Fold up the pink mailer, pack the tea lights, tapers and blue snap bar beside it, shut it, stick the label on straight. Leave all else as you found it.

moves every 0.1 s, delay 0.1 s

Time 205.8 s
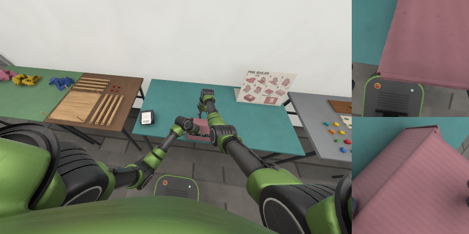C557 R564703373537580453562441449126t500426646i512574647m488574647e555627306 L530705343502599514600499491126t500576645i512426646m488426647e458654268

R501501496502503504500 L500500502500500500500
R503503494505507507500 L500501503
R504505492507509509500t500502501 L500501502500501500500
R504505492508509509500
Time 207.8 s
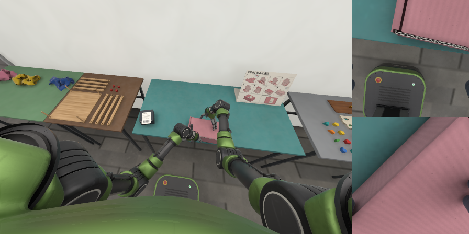C557 R566710369501597478564482426126t500424645i512574646m488570648e563644283 L528706330502599514600499491126t500575645i512426646m488426647e452655260

Rt500501500m500502499 L500499499
hold
Rm500502499
Ri500500501m500502500
Rm500502500
Rm500501500
hold
L501500499
hold
Ri500499500
hold
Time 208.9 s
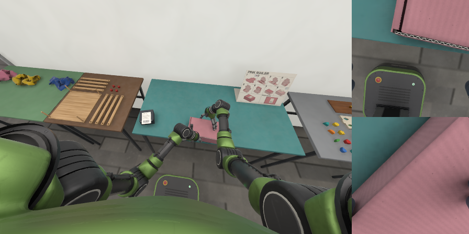C557 R566710369501597477564482426126t500425645i512575647m488574647e563644283 L528706330502599514600499491126t500575645i512426646m488426647e452655260

hold
R501492502502500501500i500499500 L483505505505505505500t500497501i500502501m500502501
R501482505 L467510512509509509500t500488504i500509503m500508503
R501466505502500502500i500499500 L453514516513513512500t500495500i500505500m500505500
R499455500 L450513518514514512500t500493499i500507499m500507499
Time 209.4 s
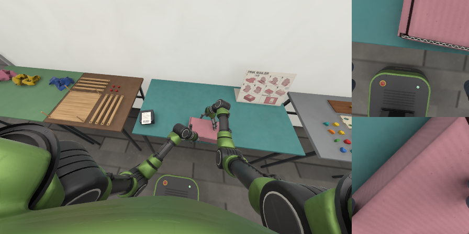C557 R566708369501598478564483426126t500425645i512574647m488574647e563644283 L524707332499598518599504486126t500572646i512428647m488428648e450655259

R496450488501499502500i500501500 L449512517514515513500t500495498i500507498m500507498
R494453476501499501500i500501500 L450511516514515513500t500495501i500503501m500502501
R495465469500500500500 L450510515513515513500t500499500i500501500m500500499
R497479469499501499500 L451508514513514513500t500492500i500508500m500508500
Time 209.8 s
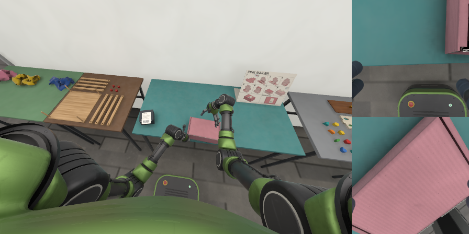C557 R565693367499598480565485426126t500425645i512574647m488574647e563646280 L507712339490593535593521471109t500563646i512437647m488437647e446656253

R499491478498501499500 L451506514512515513500t500491499m500509499
L452506513512515514500t500491499i500509499m500510499
L453504513512515514500t500491499i500510499m500510499
L454504512512515514500t500493500i500506500m500506500
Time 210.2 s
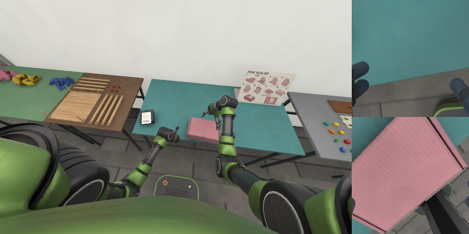C557 R565688360500598479565484425126t500425645i512574647m488574647e562649275 L490714345484585551583540460093t500555646i512445647m488444647e443655248

L455501511512515514500t500481499i500515500m500515500
L456500510511515515500t500495500i500505500m500506500
L458498509511515515500t500495500i500510500m500510500
L459498509511515515500t500495500i500505500
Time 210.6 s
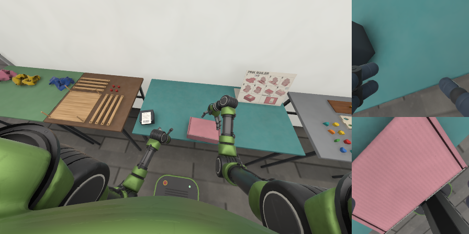C557 R565688359500598479565484425126t500425645i512574647m488574647e562648275 L474715349482574565567558453067t500541645i512457647m488457647e442654241

L461497508511515515500t500495500m500505500
L462496508510515515500t500492500i500508500m500508500
L463494508510515516500i500510500m500510500
L464493508509514516500t500491500
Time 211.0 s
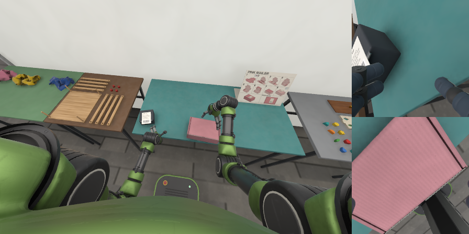C557 R565688359500598479565484425126t500425645i512574647m488574647e562648275 L461714353483562577547574451058t500537646i512462647m488462647e443653236

L466492507509514517500t500495500i500506500m500506500
L467492506509514517500t500492500i500508500m500508500
L470492505508513516500i500505500m500505500
L473493504507511514500t500495500i500505500m500505500
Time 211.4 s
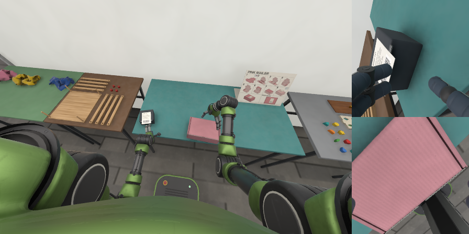C557 R565688359500598479565484425126t500425645i512574647m488574647e562648275 L449711356486550586523586454041t500529646i512471647m488471647e445653232

L481494503505507510500
L489496502503504507500t500491497i500508498m500507498
Lt500497500i500503500m500503500
L499499500t500493498i500506499m500506499
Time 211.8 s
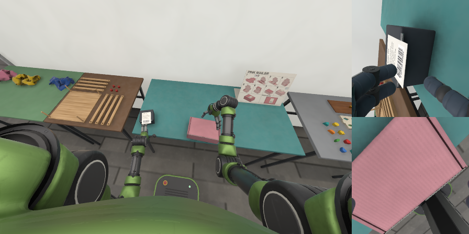C557 R565688360500598479565484425126t500425645i512574647m488574647e563648275 L442709358490543590507590458032t500525646i512476647m488476647e448652230

Lt500502501i500499501m500500501
Lt500502501
hold
Li500499500
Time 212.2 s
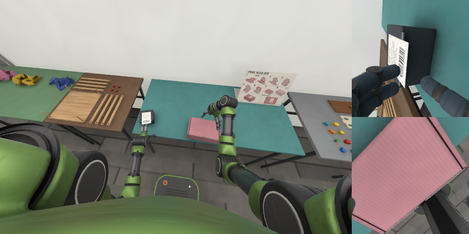C557 R565688359500598479565484425126t500425645i512574647m488574647e562648275 L441709358489542590505591458025t500522645i512479647m488480647e448652231

hold
R500500498
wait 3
L499504510500499500500i500501500
L499508521t500499500m500501500
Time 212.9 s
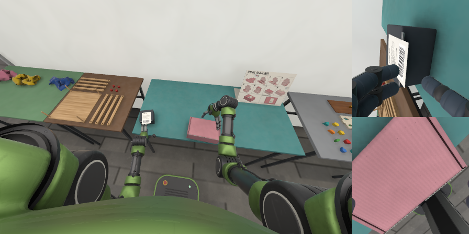C557 R565688359500598479565484425126t500425645i512574647m488574647e562649275 L441709358489542590505591458026t500522646i512479647m488479647e448652231

L498508528t500496499i500503499m500503499
R500500500 L498506526500499500500t500498500i500502500m500502500
L498503520t500497499i500503499m500503499
L498501514t500500501i500501500m500500501
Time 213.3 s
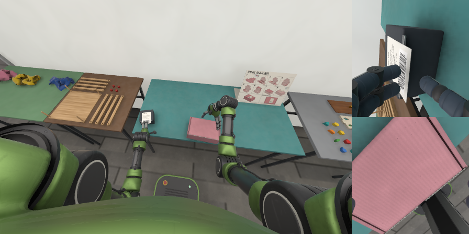C557 R565688359500598479565484425126t500425645i512574647m488574647e562649274 L441712366488542590505591458022t500520645i512481646m488481646e448654239

L499499508
L499499503
hold
hold
